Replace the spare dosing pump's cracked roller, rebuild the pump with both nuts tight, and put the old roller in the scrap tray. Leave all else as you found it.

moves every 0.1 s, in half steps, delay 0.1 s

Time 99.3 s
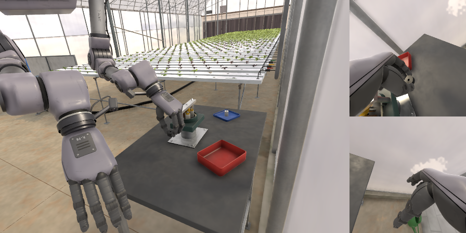C524 R463570316500600500556500417096t515488623i526605624m505606625r484606622l460602603e382505380 L490581391500600501418500557018t515470624i522436625m505437624r488457556l472459551e416521464

L496570493500528500500
L498560497500524500500
L499542498
L501528502498504501500
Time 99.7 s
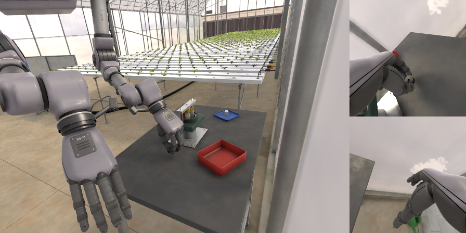C524 R463570316500600500556500417096t515488623i526605624m505606625r484606622l460602603e382505380 L488596389500600501431499572018t515470624i522436625m505437624r488457556l472459551e422522464

hold
L500504500
hold
hold
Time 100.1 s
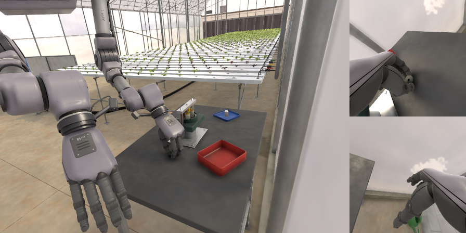C524 R463570316500600500556500417096t515488623i526605624m505606625r484606622l460602603e382505380 L489600389500600500432500574018t515470624i522436625m505437624r488457556l472459551e423522464

Lt502486496i499510497m500506498
Lt500495499i500503499m500502499
Lt500501500i500499500m500499500
hold
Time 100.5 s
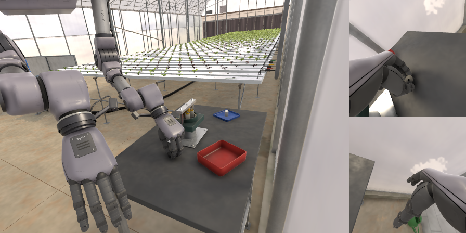C524 R463570316500600500556500417096t515488623i526605624m505606625r484606622l460602603e382505380 L489599389499600500432500574019t514471624i522436625m505437625r488457556l472459551e423522464

Li500499500m500499500
Lt500501500i500499500m500499500
Lt500503500i500497500m500497500
Lt500506500i501493500m500493500r500501503l500501502
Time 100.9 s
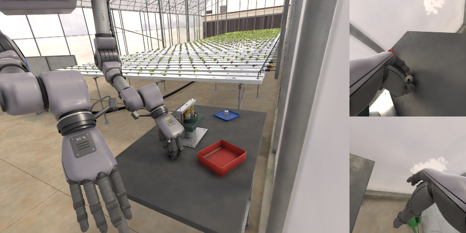C524 R463570316500600500556500417096t515488623i526605624m505606625r484606622l460602603e382505380 L489599389499600500432500574023t514472624i522434626m505435625r488457556l472459551e423522464

L500488500i501495500r500503506l501502505
L500474500m500496501r500503506l501503505
L501460502500498500500r500502506l500502506
L502446503502496499500r500500505
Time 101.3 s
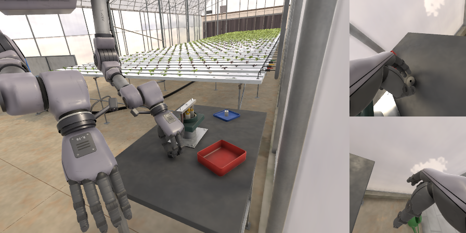C524 R463570316500600500556500417096t515488623i526605624m505606625r484606622l460602603e382505380 L488596389499600500432500574034t514478624i523428626m505428625r489460561l473462556e422522464

L506430510502494499500l500500503
L510418517500490500500r500500502
L517408532500486500500
L523410542500484500500
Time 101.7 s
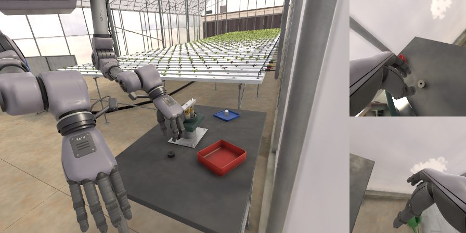C524 R463570316500600500556500417096t515488623i526605624m505606625r484606622l460602603e382505380 L490580392500600500428500569034t514478624i523428626m505428626r489460566l473462559e419522467

L531414556500482500500
L536422565500480500500
L538434573501480502500
L539448574503482501500
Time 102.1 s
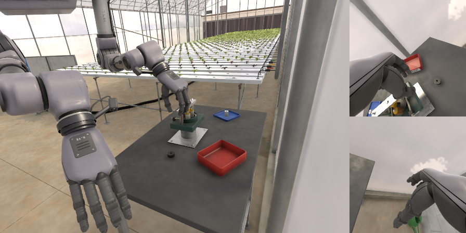C524 R463570316500600500556500417096t515488623i526605624m505606625r484606622l460602603e382505380 L497562404500600499419501559034t514478624i523428626m505428626r489460566l473462559e421522477

L541462573502486499500
L538480568500490500500
L530502554500492500500
L520522537500494500500
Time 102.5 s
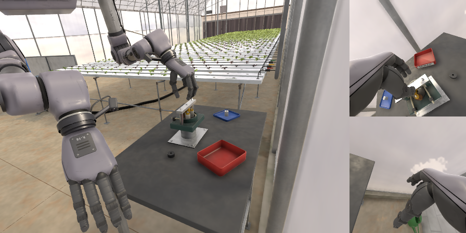C524 R463570316500600500556500417096t515488623i526605624m505606625r484606622l460602603e382505380 L505556420500600500414500551034t514478624i523428626m505428626r489460566l473462559e433518494

L511538522
L503544510500498500500
L500538500
L499530498
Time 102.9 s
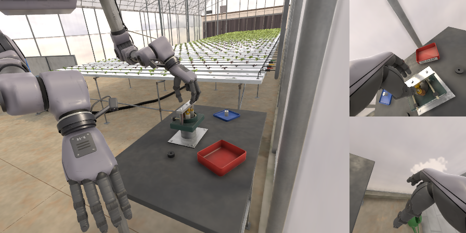C524 R463570316500600500556500417096t515488623i526605624m505606625r484606622l460602603e382505380 L507563424500600500412500548034t514478624i523428626m505428626r489460566l473462559e436516500

L500516500
hold
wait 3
Lt501497501i500505500m500504500
Lt501493501i499508500m500508500
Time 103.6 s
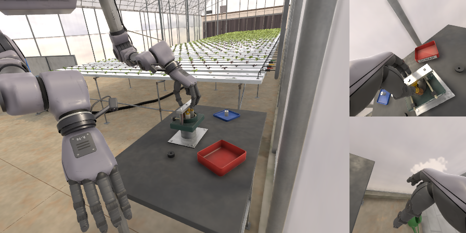C524 R463570316500600500556500417096t515488623i526605624m505606625r484606622l460602603e382505380 L507566424500600500412500548034t514478624i523428626m505428626r489460566l473462559e434517499

Lt501490500i499508500m500511500
Lt500494500i499506500m500506500
Lt500494499i500502499m500501499
L500498500t500493498i500504499m500504498
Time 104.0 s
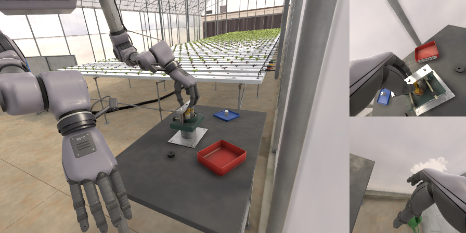C524 R463570316500600500556500417096t515488623i526605624m505606625r484606622l460602603e382505380 L507566423500600500412500548021t515472625i522435626m505436627r489460566l473462559e434517499

L500490500t501487496i499507498m500507497r500500497l500500498
L500476500t502483494i499511497m500511496
L500468500r500500497l500500497
L498464501t502483495r500500497
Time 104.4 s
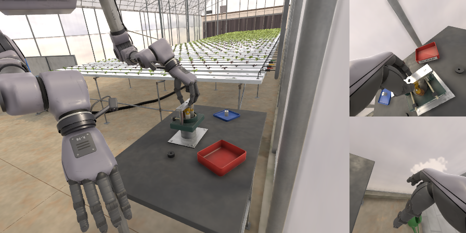C524 R463570316500600500556500417096t515488623i526605624m505606625r484606622l460602603e382505380 L507563423500600500412500548019t515470624i522436626m505436626r489460563l473462558e435516500

L489470509l500500498
L477482516r500500497l500500498
L461498525
L450512534r500499497l500500498
